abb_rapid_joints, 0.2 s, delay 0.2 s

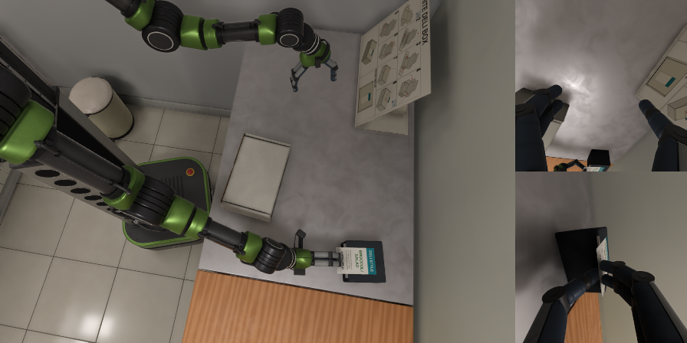R joints 30 20 48 25 -32 -36, 693 -497 77, 97 -18 -17, 17 -4 99, 0, tips 0 -8 145, 12 6 147, -12 6 146. L joints -13 31 69 -5 -54 -162, 726 57 187, 9 -14 -99, 100 1 9, 110, tips 0 64 145, 12 -63 146, -12 -63 147. Torso joints 844. Base. Camera 465 -539 1084, 3 34 -94, 99 -16 -2
T_ROB_R: MoveAbsJ [30.4,20.3,48.2,24.7,-32.3,-36.5], vmax, fine, tool0;
T_ROB_R: g_MoveTo 0.0;
T_ROB_R: Set_thumb [0.0,-8.3,144.6];
T_ROB_R: Set_index [11.5,5.9,146.6];
T_ROB_R: Set_middle [-11.5,6.2,146.3];
T_ROB_L: MoveAbsJ [-13.5,30.8,68.8,-4.8,-54.1,-162.2], vmax, fine, tool0;
T_ROB_L: g_MoveTo 109.6;
T_ROB_L: Set_thumb [0.0,64.1,145.1];
T_ROB_L: Set_index [11.5,-62.8,146.5];
T_ROB_L: Set_middle [-11.5,-62.6,146.6];
Set_torso [844.2];
Set_base [0.0,0.0,0.0];

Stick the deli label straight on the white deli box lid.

T_ROB_R: MoveAbsJ [31.5,10.9,71.7,18.6,-45.9,-29.6], vmax, fine, tool0;
T_ROB_R: Set_thumb [0.0,-1.9,141.0];
T_ROB_R: Set_index [11.5,-0.6,144.0];
T_ROB_R: Set_middle [-11.5,0.7,144.2];
T_ROB_L: MoveAbsJ [-18.8,31.0,68.0,-7.0,-53.9,-159.2], vmax, fine, tool0;
T_ROB_L: g_MoveTo 110.1;
T_ROB_L: Set_thumb [0.0,64.9,145.1];
T_ROB_L: Set_index [11.5,-63.1,146.4];
T_ROB_L: Set_middle [-11.5,-62.9,146.4];
Set_base [-0.2,0.1,0.0];
